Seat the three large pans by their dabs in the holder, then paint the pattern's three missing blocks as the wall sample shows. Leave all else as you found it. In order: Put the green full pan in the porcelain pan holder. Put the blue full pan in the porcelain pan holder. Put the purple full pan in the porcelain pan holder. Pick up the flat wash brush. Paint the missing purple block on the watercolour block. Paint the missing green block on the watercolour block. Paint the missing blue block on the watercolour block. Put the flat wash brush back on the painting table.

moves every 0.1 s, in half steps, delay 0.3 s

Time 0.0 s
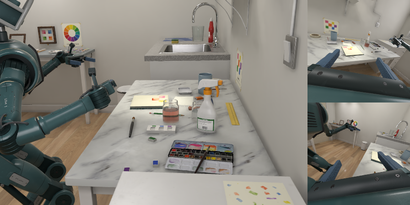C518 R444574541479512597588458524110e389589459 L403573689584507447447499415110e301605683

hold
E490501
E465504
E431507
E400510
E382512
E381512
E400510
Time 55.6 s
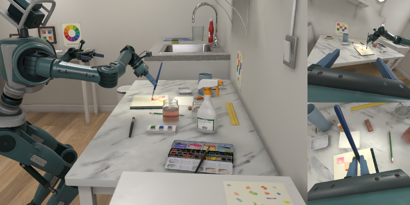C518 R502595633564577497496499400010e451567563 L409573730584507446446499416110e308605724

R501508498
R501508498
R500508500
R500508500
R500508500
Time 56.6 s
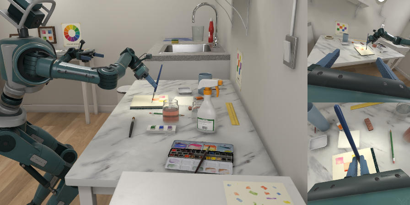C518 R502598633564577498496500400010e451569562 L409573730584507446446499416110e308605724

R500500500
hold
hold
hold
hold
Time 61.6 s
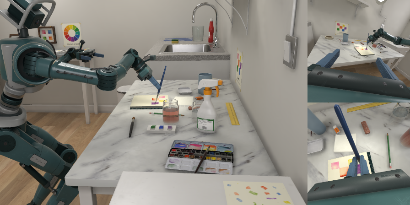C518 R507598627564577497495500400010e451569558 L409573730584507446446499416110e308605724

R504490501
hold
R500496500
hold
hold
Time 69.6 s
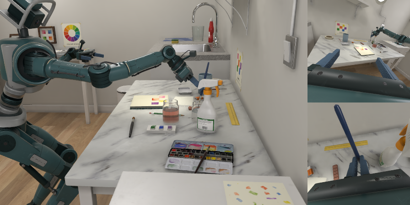C518 R553583570570571497496500400010e448561540 L409573730584507446446499416110e308605724

R428476457501500504500
R412488451502500506500
R405502447502500506500
R405518447500500506500
R407538449500500506500
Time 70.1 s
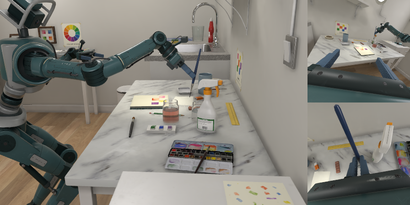C518 R543570565570571497496500400010e444556530 L409573730584507446446499416110e308605724

R412554451500500506500
R417564454502500506500
R422568457502500506500
R434568464
R452564476501498504500
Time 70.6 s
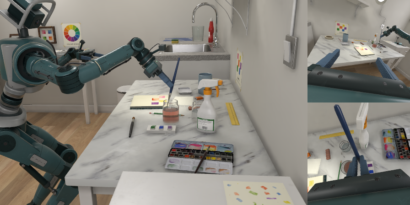C518 R517578550566575497496500400010e426557507 L409573730584507446446499416110e308605724

R475550486
R492534494
R498518499
R500506500
hold
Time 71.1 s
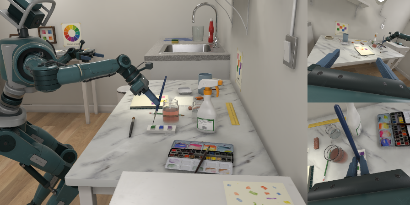C518 R504593544564576498496501400010e411552497 L409573730584507446446499416110e308605724

hold
hold
R501502502498502501500
R499506502
R498506501
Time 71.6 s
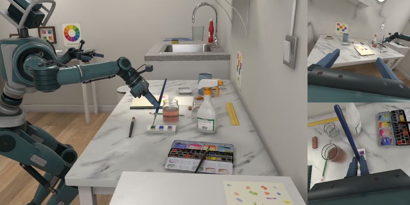C518 R504595543564577498496501400010e411552497 L409573730584507446446499416110e308605724

R500506500
R500508500
R500508500
R500508500
R500508500
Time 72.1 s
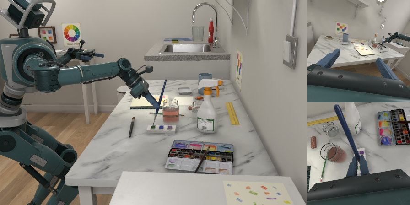C518 R504596544564577497495500400010e411552497 L409573730584507446446499416110e308605724

R500498500
R500498500
hold
hold
hold
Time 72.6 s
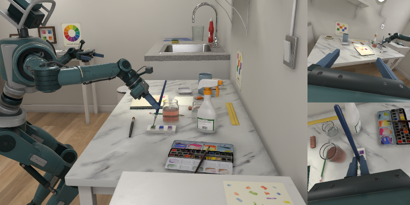C518 R504597544564577497495500400010e411552497 L409573730584507446446499416110e308605724

hold
R499500490
R497500482
R500500492
R503502510
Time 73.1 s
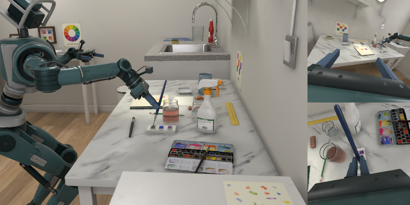C518 R504597544564577497495500400010e411552497 L409573730584507446446499416110e308605724

R502500506
R500500492
R499500496
R501502510
R501502504
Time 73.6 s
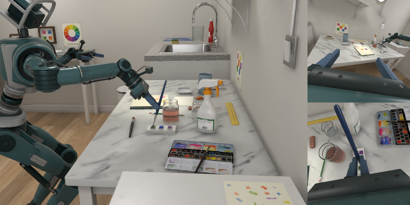C518 R504597543564577497495499400010e411552497 L409573730584507446446499416110e308605724

R499500490
R501500496
R501502512
R503500510
R499500498
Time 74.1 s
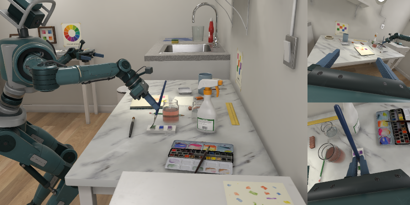C518 R503597542564577497495500400010e410552496 L409573730584507446446499416110e308605724

R500500492
hold
hold
hold
R501488502
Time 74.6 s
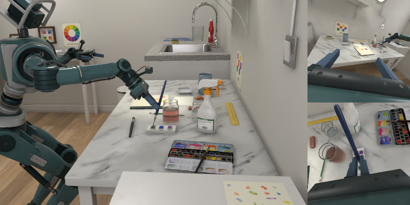C518 R504597542564577497495500400010e410552496 L409573730584507446446499416110e308605724

R500474506
R498464523
R497466542
R495480572
R493494597
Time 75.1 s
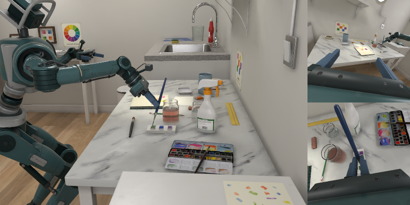C518 R503593543564577497495500400010e410552497 L409573730584507446446499416110e308605724

R491500610
R492502614
R492502614e571528570
R492502614
R489500613
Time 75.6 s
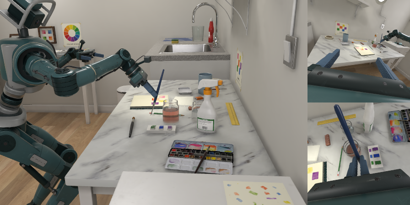C518 R502590566564577497495500400010e423559505 L409573730584507446446499416110e308605724

R489502613
R491502612
R492502614
R490502615
R489502613499498498500
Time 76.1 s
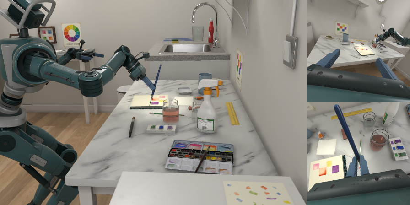C518 R500590593564577497495499400010e441566526 L409573730584507446446499416110e308605724

R489502613e524490603
R492502614e519474600
R492500614e512464598
R489502613e504468605
R491500610e494480607
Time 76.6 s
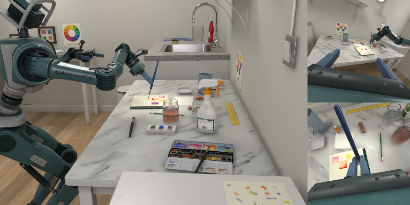C518 R497591627564576496496499400010e450568554 L409573730584507446446499416110e308605724

R492504606e486488599
R493512587e482496579
R494522562e483506559
R498530532
R499530511
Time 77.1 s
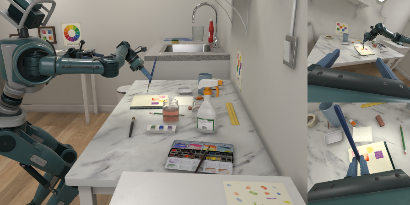C518 R495591656564576496496499400010e451561582 L409573730584507446446499416110e308605724

R500518500
hold
R500500500
hold
hold
